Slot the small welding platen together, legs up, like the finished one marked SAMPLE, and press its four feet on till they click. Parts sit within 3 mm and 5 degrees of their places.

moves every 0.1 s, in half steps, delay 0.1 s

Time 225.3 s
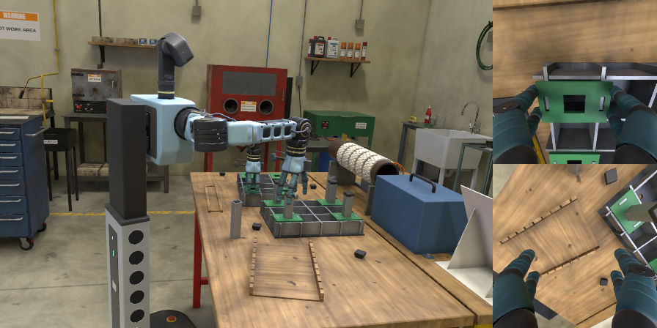C514 R541599545499600500551500586112t519436631i519564631m481564631r481436631e476545505 L511636666500600500492500600095t518555631i519443632m481444631r481555632e444579704

L497500504
L498502501
L497504499
L496506497
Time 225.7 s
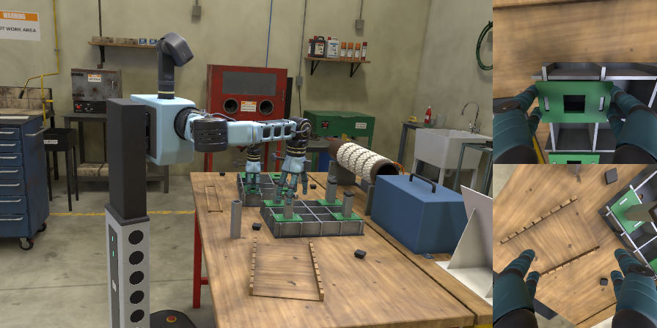C514 R541599545499600500551500586112t519436631i519564631m481564631r481436631e476545505 L511636667500600500492500600095t518554631i519443632m481444631r481555632e444579704

L496506497
hold
hold
Lt500472500i500541499m500541499r500463499
L497498499t500491501i500514502m500514502r500488502
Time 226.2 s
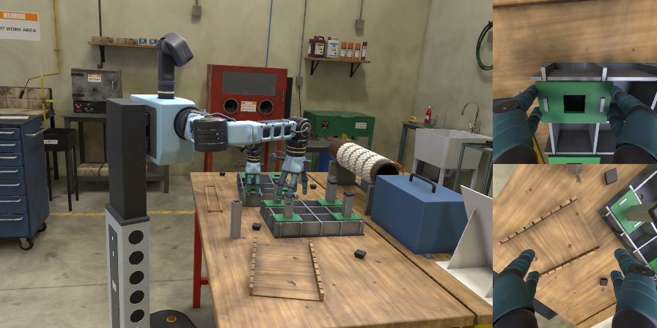C514 R541599545499600500551500586112t519436631i519564631m481564631r481436631e476545505 L511637666500600500492500600095t518555631i519443632m481444631r481555632e444580704

Lt500501500i500499500m500499500r500501500
L498494501t500503500i500497500m500497500r500503500
L498482501t500504500i500495500m500495500r500504500
L498464501t500509500i500492500m500492500r500508500
L496436500t500507501i500494500m500494500
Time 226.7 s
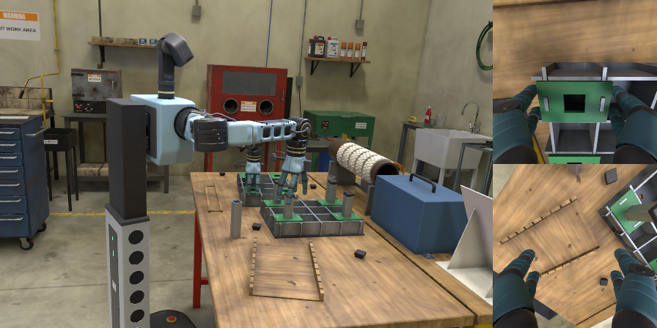C514 R541599545499600500551500586112t519436631i519564631m481564631r481436631e476545505 L511636666500600500492500600103t518558630i519440631m481440631r481559632e444579704

L496410500t500504501i500498500m500498500r500503500
L496386502t500500501i500501500
L498372501t500499500
L498374501
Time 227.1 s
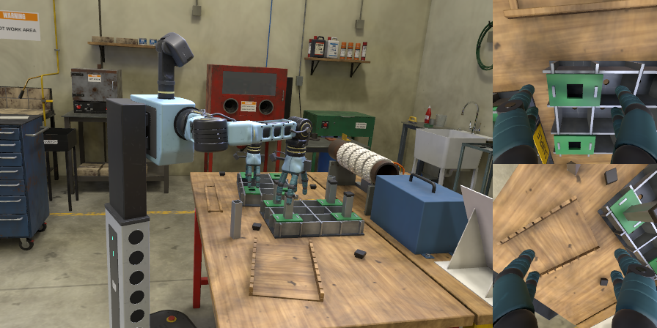C514 R541599545499600500551500586112t519436631i519564631m481564631r481436631e476545505 L511624666501600500492500600112t518565631i519435631m481435631r481564632e445575706

L498384501e518430505
L496408502r500500499e516426506
L496432502e512432506
L496460502e506452504
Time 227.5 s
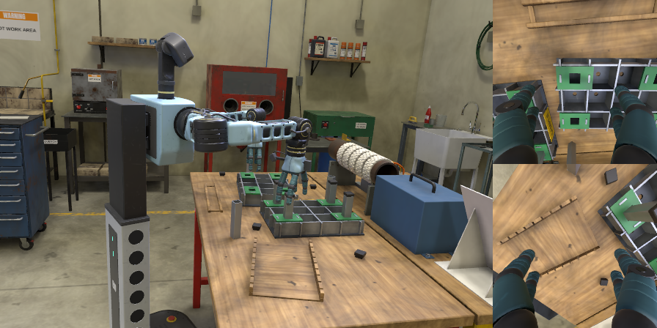C514 R541599545499600500551500586112t519436631i519564631m481564631r481436631e476546505 L511605666501600500492500600112t518564631i519436631m481436631r481564632e447564707

hold
hold
hold
L496498500
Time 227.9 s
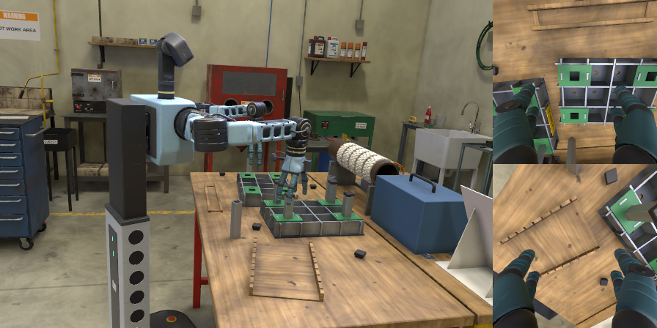C514 R541599545499600500551500586112t519436631i519564631m481564631r481436631e476546505 L511600666501600500492500600112t518564631i519436631m481436631r481564631e448559708

hold
B500500498
B500500490
B500500479
R497500499 B500500467
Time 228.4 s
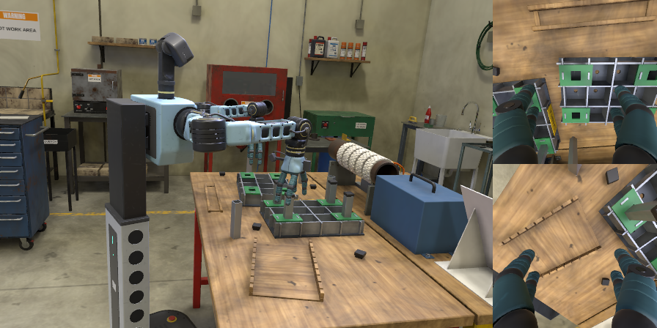C514 R540599543499600500552500585112t519436631i519564631m481564631r481436631e475545504 L512600665500600500493500600112t518564631i519436631m481436631r481564631e449558708

B500501456
B500501446
B500501438
B500500431
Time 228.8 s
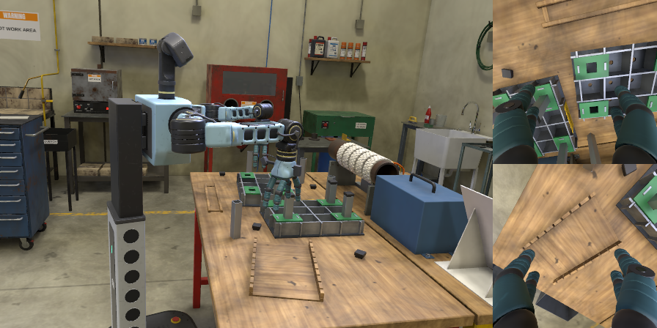C514 R528599524499600500565500576112t519436631i519564631m481564631r481436631e457545495 L519600649500600500509500600112t518564631i519436631m481436631r481564631e464558700

B500501425
B500501420
B500501417
B500501416
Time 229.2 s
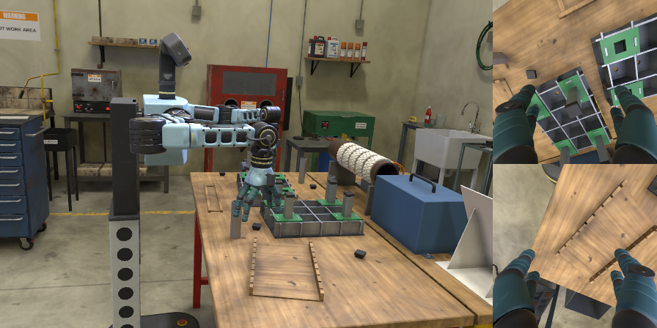C514 R509599503499600500578500562112t519436631i519564631m481564631r481436631e437545490 L525600627500600500528500596112t518564631i519436631m481436631r481564631e478558691

B500501417
B500501419
B501501423
B501501429
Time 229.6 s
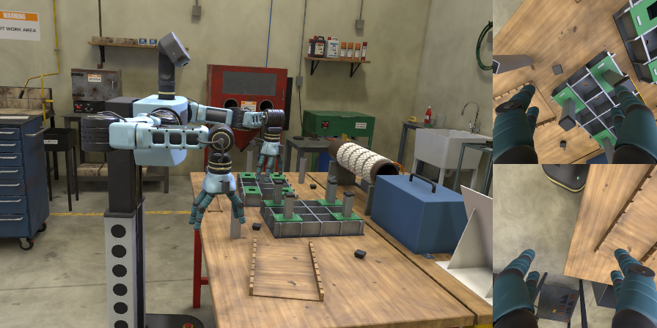C514 R481599484500600500591500542112t519436631i519564631m481564631r481436631e408545488 L526600601500600500550500587112t518564631i519436631m481436631r481564631e495558673

B500501436
B500500444
B500500454
B500500465
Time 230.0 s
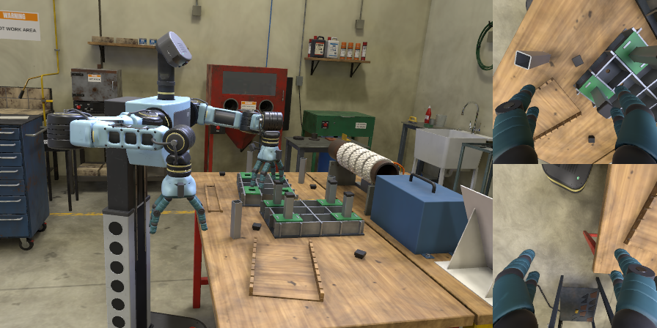C514 R458599474500600500597500525112t519436631i519564631m481564631r481436631e386545491 L522600581500600500564500577112t518564631i519436631m481436631r481564631e506558657

B500501476
B500500487
hold
hold
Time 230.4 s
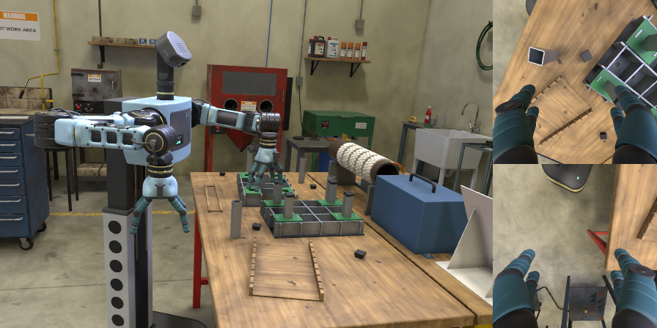C514 R450599472500600500598500520112t519436631i519564631m481564631r481436631e376546493 L521600575500600500569500573112t518564631i519436631m481436631r481564631e509558650

hold
hold
L498498505t500499500i500501500m500501500r500499500
L498492519t500497501i500504501m500504501r500495501
L496484538t500492502i500512503m500512503r500487503
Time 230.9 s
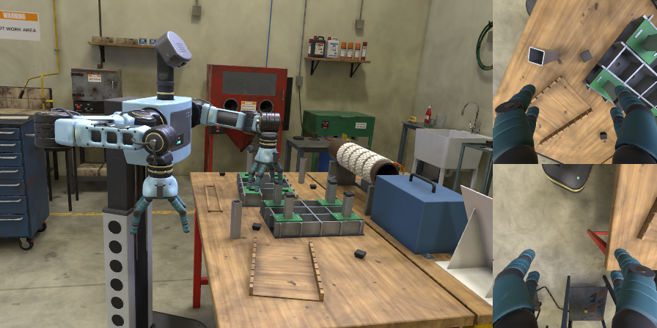C514 R450599471500600500598500520112t519436631i519564631m481564631r481436631e376545493 L520600575500600500569500573111t518564631i519436631m481436631r481563631e509558650

L494484567t500495501i500506502m500506502r500493502e511482564
L492488595500502500500t500488502i500518503m500518503r500482503e510482591
L489496621t500499500i500501500m500501500r500498500
L488500637t500490501i500516501m500516501r500483501
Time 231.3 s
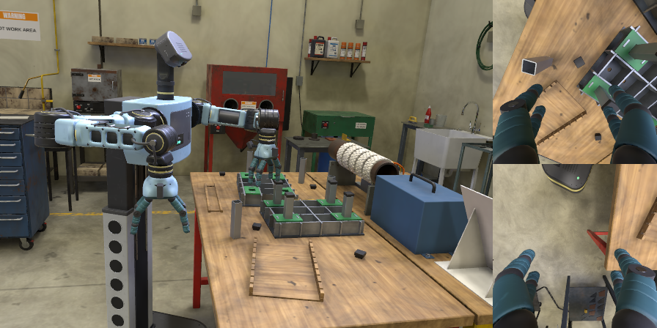C514 R450599471500600500598500520112t519436631i519564631m481564631r481436631e376545493 L520598588501600499569500572088t518553633i519450635m481450635r481549634e511556663

L487504644501502502500t500503499i500494498m500494498r500505498
L487504648t500493500i500510500m500510500r500490500
L487506648t500503498i500492497m500492497r500510497
L487504648t500497500i500504500m500504500r500494500
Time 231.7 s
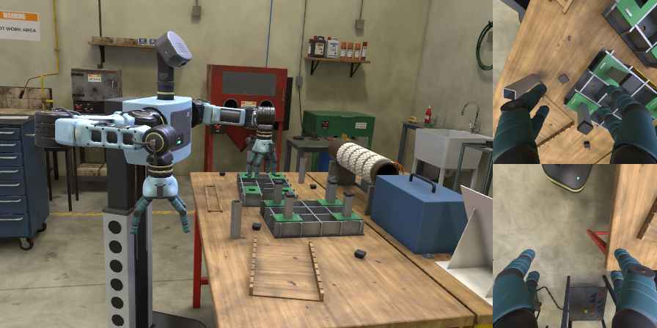C514 R450599472500600500598500520112t519436631i519564631m481564631r481436631e376545493 L518599607501600498570500572082t518551633i519453634m481453634r481545634e509558680

L487506648503502501500t500502498i500494497m500494497r500507497
L487504648t500496500i500505500m500505500r500494500
L487506648t500485500i500521499m500521499r500479498
L487504648501502502500t500497499i500501498m500501498r500500499
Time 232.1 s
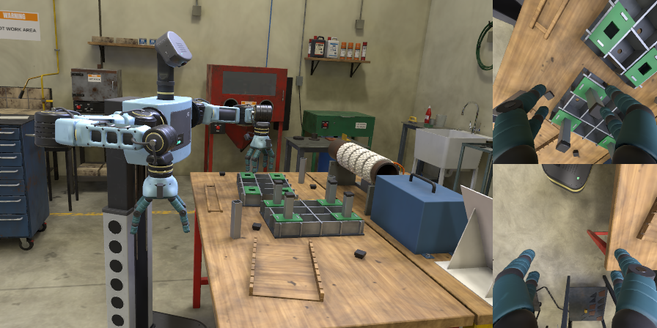C514 R450599472500600500598500520112t519436631i519564631m481564631r481436631e376545493 L517599631501600499570500571081t518549632i519452633m481452633r481546632e499558702

L487506648t500500499i500498499m500498499r500501499
L487504648t500504499i500492498m500492498r500510499
L487506648503502501500i500497499m500497499
L487504648r500500499
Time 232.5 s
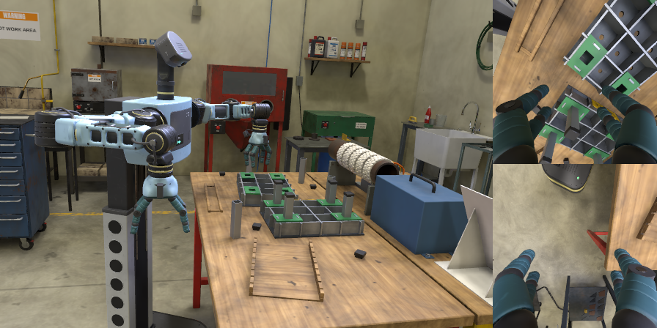C514 R450599472500600500598500520112t519436631i519564631m481564631r481436631e377545493 L515600657501600498571501570075t518546631i519455631m481455631r481544631e476554724

L487504648503502501500t500494500i500508500m500508500r500490500
L487504648t500495500i500504500m500504500r500496500
L487504648503502501500t500490499i500515499m500515499r500486499e381470528
L487504648t500497500i500502500m500502500r500499500e389476518
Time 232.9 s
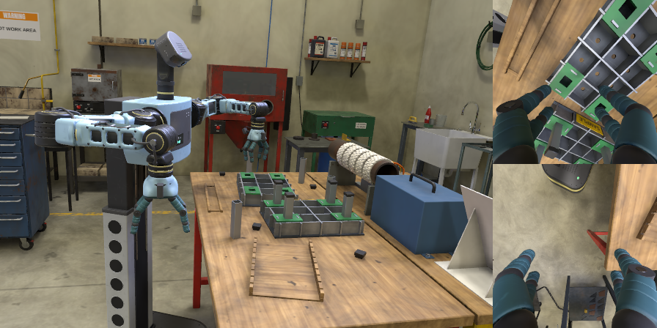C514 R450599472500600500598500520112t519436631i519564631m481564631r481436631e377545493 L513601678500600499572501570066t518541631i519459631m481459631r481539631e461550730

L489504647502502499500t500493499i500510499m500510499r500491499e402484509
L488504646t500499500i500499500m500499500r500502500
L488504646502502499500
L488506646t500499500i500499500m500499500r500502500
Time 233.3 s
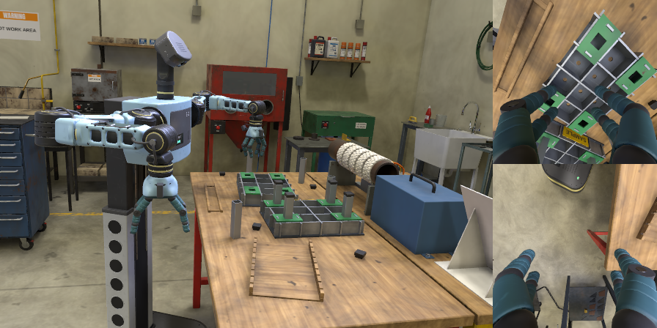C514 R450599472500600500598500520112t519436631i519564631m481564631r481436631e377545493 L512602701500600499573501569053t518535630i519466631m481466631r481534631e443547733

L488506646
L489506647502502499500t500500501
L489506647t500493500i500511499m500511499r500488499e479500497
L489504647t500495500i500505500m500505500r500495500
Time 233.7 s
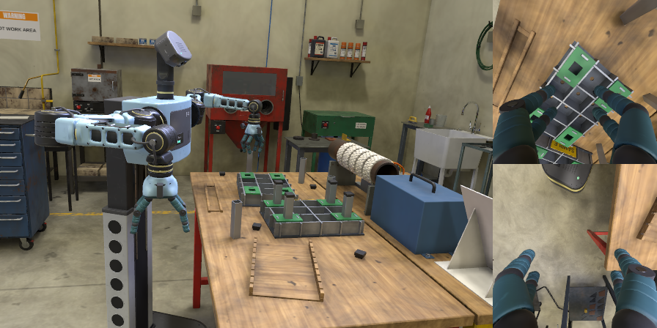C514 R450599472500600500598500520112t519436631i519564631m481564631r481436631e377545493 L510603724500600499573501568054t518535631i519465631m481465631r481535631e435544732

L489504647503502501500t500493499i500510499m500509499r500491499
L488504646t500485497i500521495m500521495r500480495
L488506646503502501500t500497500i500505500m500505500r500495500
L488506646t500492498i500512497m500512497r500488497
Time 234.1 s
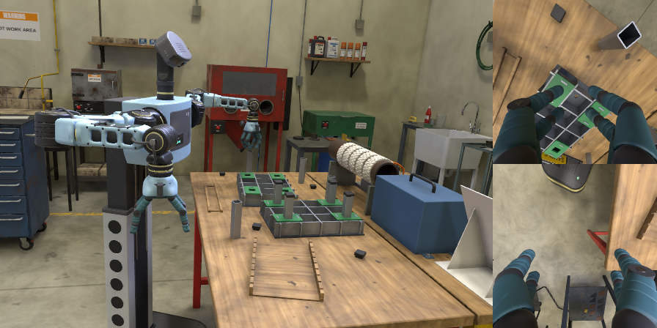C514 R450599472500600500598500520112t519436631i519564631m481564631r481436631e377546493 L508604748500600498574501567025t518522629i519481629m481480629r481520629e434545732

L490506640t500505502i500491503m500492503r500508503e539514503
L491510629t500502501i500494502m500494502r500506502
L493520605504502498500
L493530579m500497501r500503501
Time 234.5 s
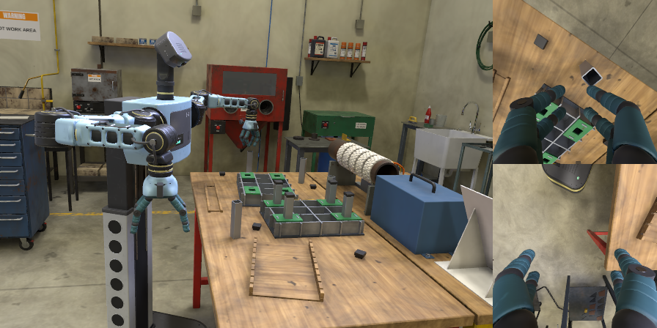C514 R450599472500600500598500520112t519436631i519564631m481564631r481436631e377546493 L506605772500600498574501567031t518524631i519477631m481477631r481523631e442547733

L497536548
L498534528
L499524512
hold
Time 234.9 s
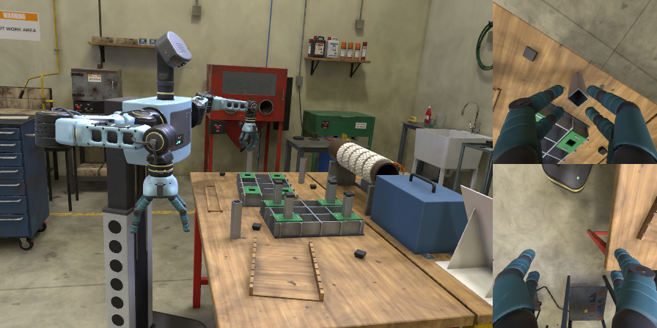C514 R450599472500600500598500520112t519436631i519564631m481564631r481436631e377546493 L506610779500600499575501566032t518524631i519476631m481476631r481524631e445548733

hold
hold
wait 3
L500500496
L502500495
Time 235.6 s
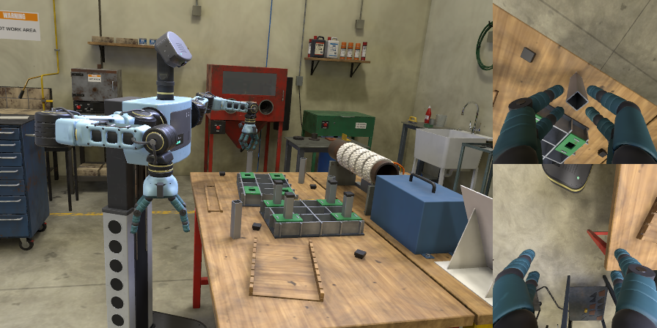C514 R450599472500600500598500520112t519436631i519564631m481564631r481436631e377546493 L506611779500600500575500566032t518524631i519476631m481476631r481524631e446548733

hold
hold
L499498498
hold
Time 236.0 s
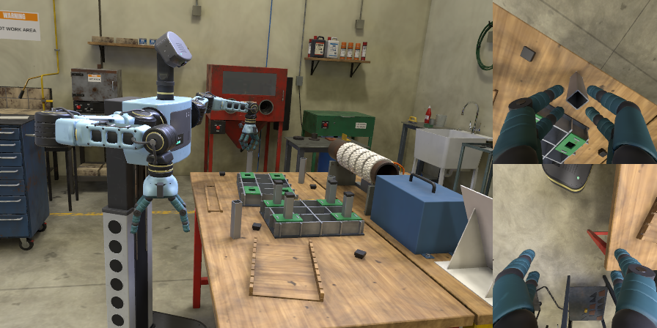C514 R450599472500600500598500520112t519436631i519564631m481564631r481436631e377546493 L506612778500600500575500566032t518524631i519476631m481476631r481524631e446548733

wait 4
L505506497500502500500
L513516496501504502500
L513530496
L510540497
L504546498
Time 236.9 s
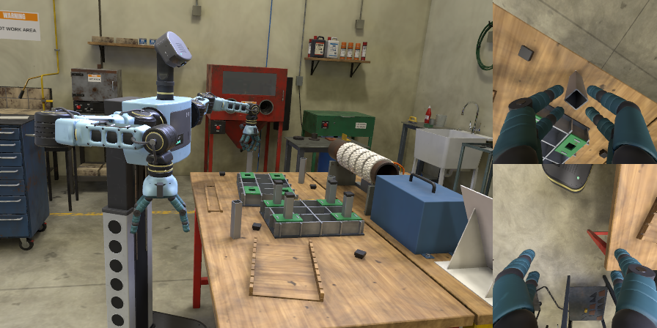C514 R450599472500600500598500520112t519436631i519564631m481564631r481436631e377546493 L508614778499600500576501565032t518524631i519476631m481476631r481524631e448549733

L499548498t500496500i500504500m500505500r500495500
L497544499
L497536499t500496500i500504500m500505500r500495500
L500522500t500496500i500504500m500505500r500495500
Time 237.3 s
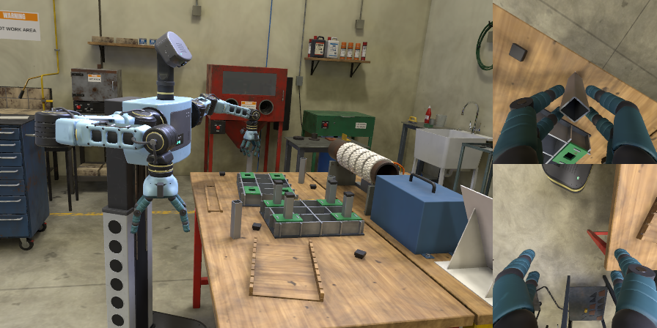C514 R450599472500600500598500520112t519436631i519564631m481564631r481436631e377546493 L508621778499600500576501565027t518522631i519478631m481479631r481521631e450550732

Lt500496500i500504500m500505500r500495500
L500502500t500496500i500504500m500505500r500495500
Lt500496500i500504500m500505500r500495500
Lt500496500i500504500m500505500r500495500
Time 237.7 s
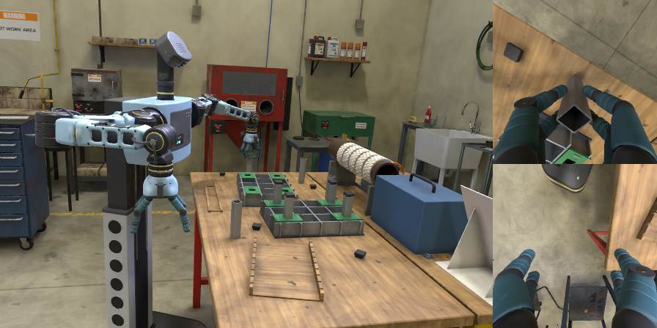C514 R450599472500600500598500520112t519436631i519564631m481564631r481436631e377546493 L509624778499600500576501565018t518517631i519483631m481484631r481516631e451550732

Lt500496500i500504500m500505500r500495500
Lt500496501i500504501m500500499r500499500
Lt500496501i500504501m500499500r500501500
Lt500500499i500501500m500503499r500497499
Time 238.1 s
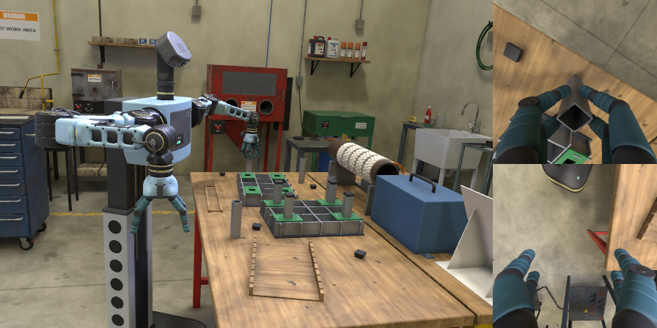C514 R450599472500600500598500520112t519436631i519564631m481564631r481436631e377546493 L509624778499600500576500565009t518512631i519487631m481487631r481513632e450550732

L497496499t500490495i500516492m500520492r500481492
L498482496t500482490i500528483m500532482r500469482
L498464492t500482490i500528482r500469481
L498442472500498500500t500481489i500530480m500532479r500467478
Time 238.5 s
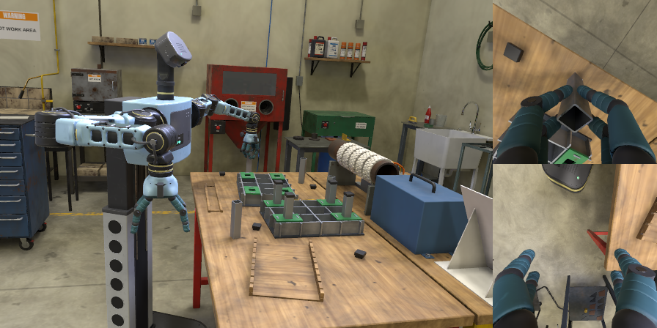C514 R450599472500600500598500520112t519436631i519564631m481564631r481436631e377546493 L509624778499600500576501565004t519510630i519490630m481490631r481510631e450550732

L495428447500494500500i500530480r500467478e451488504
L492426418500492500500t499479488i500533476m500535475r500464474e434484501
L491428393499490498500t499478487i500535474m500537472r500462471
L489434379500488500500
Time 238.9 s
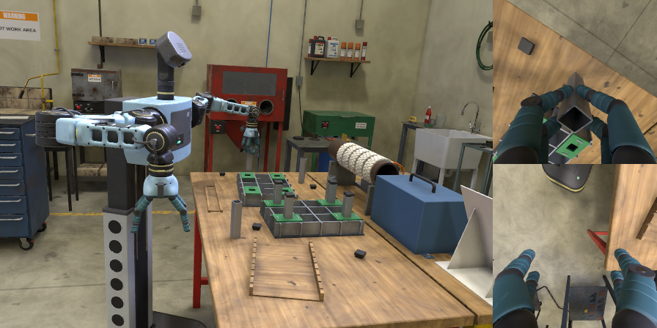C514 R450599472500600500598500520112t519436631i519564631m481564631r481436631e377545493 L508614771500600500574500567002t520508629i519491630m481491630r481509631e443548733

L490436372498488501500
L489442370498486501500
L490450367498488501500
L491462369498488501500e473496495
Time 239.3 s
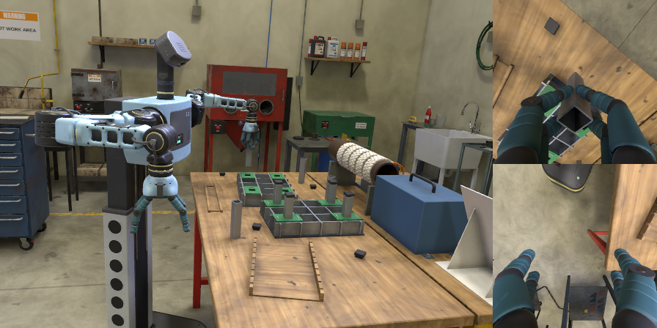C514 R450599472500600500598500520112t519436631i519564631m481564631r481436631e377545493 L507604752500600501570499571001t520508629i519491630m481491630r481509631e433544732

L490478378498488501500
L493500401496490500500
L494522427
L496534455496496502500
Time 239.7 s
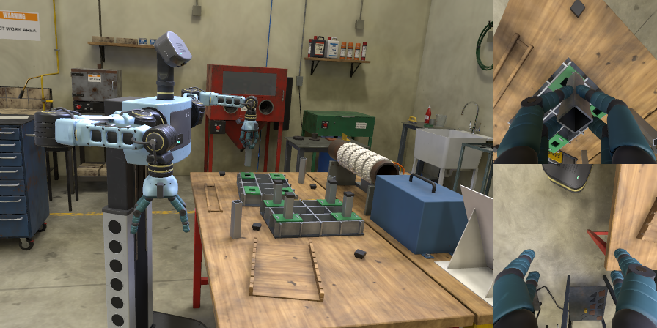C514 R450599472500600500598500520112t519436631i519564631m481564631r481436631e377546493 L506600733500600502565498576001t520508629i519491630m481491630r481509631e429543731

L497534475498498501500
L497524490
hold
Lt498479488m501537472r501462470
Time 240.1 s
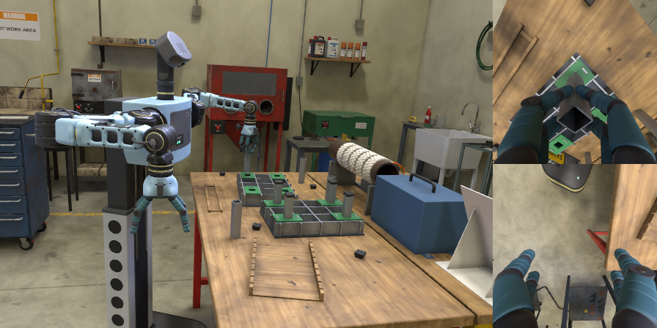C514 R450599472500600500598500520112t519436631i519564631m481564631r481436631e377546493 L505605727500600501564499577001t520508629i519491630m481491630r481509631e429543731

Lm501537472r501462470
Li501535474m501537472r501462470
hold
hold
Li501535473m501537471r501462470
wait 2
L502502495496502497500
L505506491494504496500i501535474m501537472r501462470
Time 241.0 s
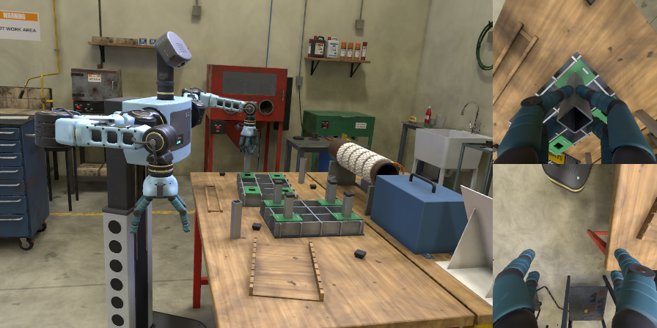C514 R450599472500600500598500520112t519436631i519564631m481564631r481436631e377546493 L505606727500600500564500577001t520508629i519491630m481491630r481509630e429543731

L505508491i501535474m501537472r501462470
L502510495i501535473m501537471r501462470
L499512498i501535473m501537471r501462469
L500512500500502500500i501535473m501537471r501462469
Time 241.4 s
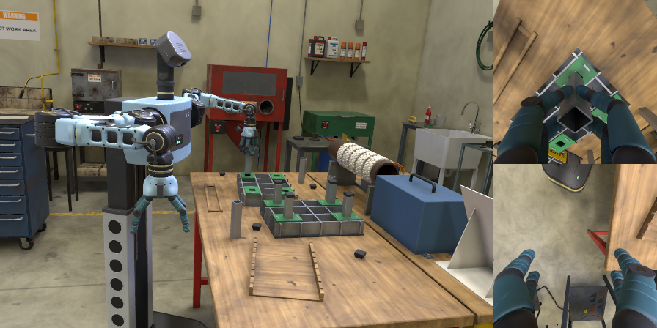C514 R450599472500600500598500520112t519436631i519564631m481564631r481436631e377546493 L506608726501600498565501576001t520508629i519491630m481491630r481509630e430543731

L498514501i501535473m501537471r501462470
L498514501i502535473m502537471r501462470
Lt498480488i502535473m502537471r502462470
Li502535473m502537471r502462470
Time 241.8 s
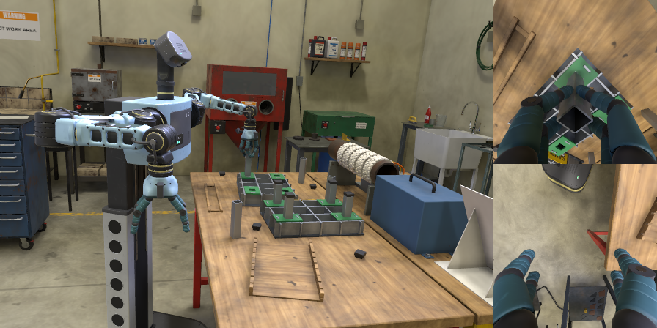C514 R450599472500600500598500520112t519436631i519564631m481564631r481436631e377546493 L506610726501600498565501576001t520508629i519491630m481491630r481509630e430543731

Li502535473m502537471r502462470
Li502535473m502537471r502462470
L499498498i502535473m502537471r502462470
Li502535473m502537471r502462470
L499506498i502535473m502537471r502462470
L498516501i502535473m502537471r502462470
L498530501i502535473m502537471r502462470
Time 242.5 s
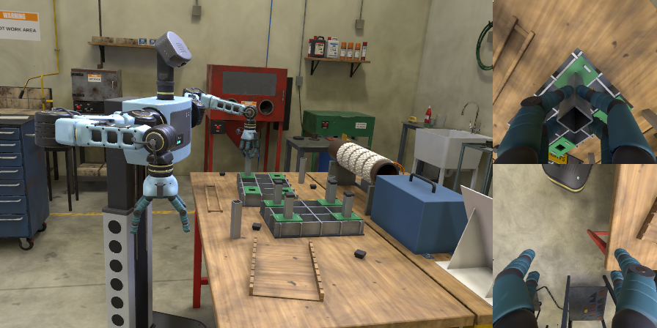C514 R450599472500600500598500520112t519436631i519564631m481564631r481436631e377546493 L506611726501600498565501576001t520508629i519491630m481491630r481509630e430543731

L498542501i502535473m502537471r502462470
L500546500t498480489i502535473m502537471r502462470
L500546500i502535473m502537471r502462470e508508503
L497538499i502535473m502537471r502462470
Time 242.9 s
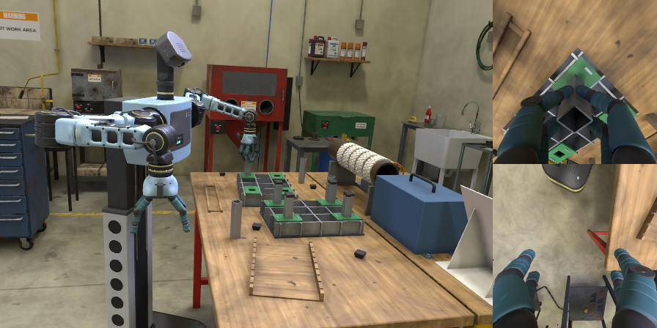C514 R450599472500600500598500520112t519436631i519564631m481564631r481436631e377546493 L506617726501600498565501576001t520508629i519491630m481491630r481509630e432543732

L497528499i502535473m502537471r502462470
L497518499i502535474m502537471r502462470
Li502535473m502537471r502462470
Li502535473m502537471r502462470
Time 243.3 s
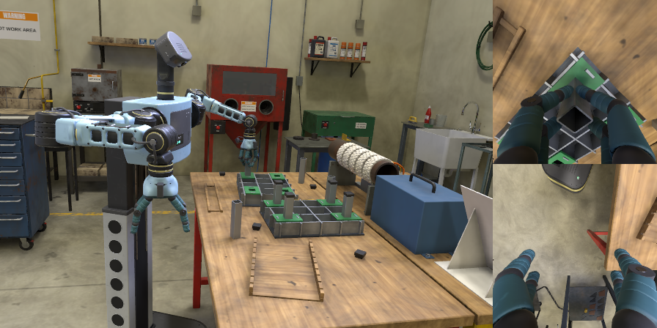C514 R450599472500600500598500520112t519436631i519564631m481564631r481436631e377546493 L506623726501600498565501576001t520508629i519491630m481491630r481509630e433545732

Lt497480489i502535473m502537471r502462470
Li502535473m502537471r502462470
Li502535473m502537471r502462470
L498500501t499484492i502528482m502530480r502469479
Lt500495498i501510495m501511495r501488495
L500498500t500501500i500499500m500499500r500501500
Lt500503500i500497500m500497500r500503500
L500494500t499505500i500496500m500495500r500504500
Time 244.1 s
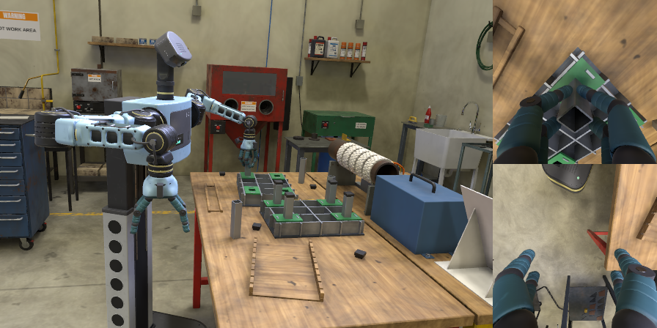C514 R450599472500600500598500520112t519436631i519564631m481564631r481436631e377546493 L506623726501600498565501576005t520510629i519489630m481489631r481511631e433545732

L498482501t499509501i500492501m500490500r500509500
L497464499t499510502i500491501m500490500r500509500
L499434498t499506501i500494501m500494500r500506500
L500410491500502500500t500502501
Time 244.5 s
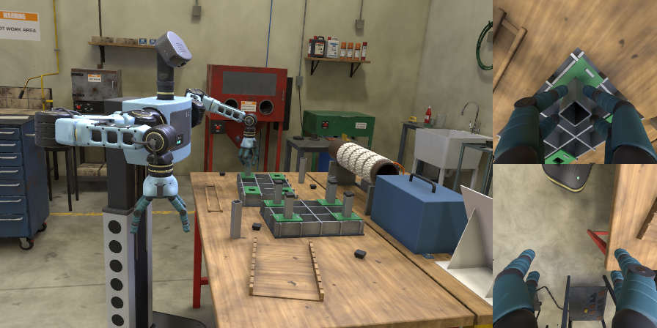C514 R450599472500600500598500520112t519436631i519564631m481564631r481436631e377546493 L506620726501600498565501576023t519520631i519481631m481480631r481519631e432544732

L503406461500508500500e493502499
L508418425500516500500
L512448390500524500500
L513474370501528502500t500501500i500499500
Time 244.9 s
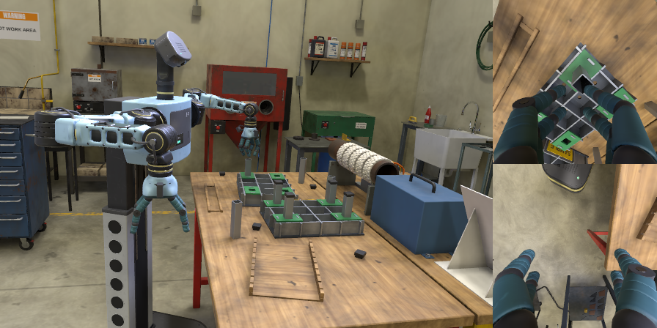C514 R450599472500600500598500520112t519436631i519564631m481564631r481436631e377545493 L507606719502600498569500572025t519520631i519480631m481479631r481521631e430544731

L511492357499530503500
L510498353499530503500m500499500r500501500
L508500350498532501500
L504500352498532501500
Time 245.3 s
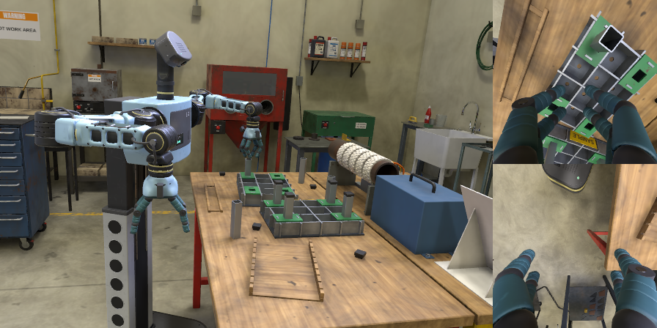C514 R450599472500600500598500520112t519436631i519564631m481564631r481436631e377545493 L509604697500600499580500560026t519521631i519479631m481479631r481521631e439545733

L502500351498532501500
L500500352499532498500t500501500i500499500
L497500351499532498500
L494500350497532499500m500499500r500501500
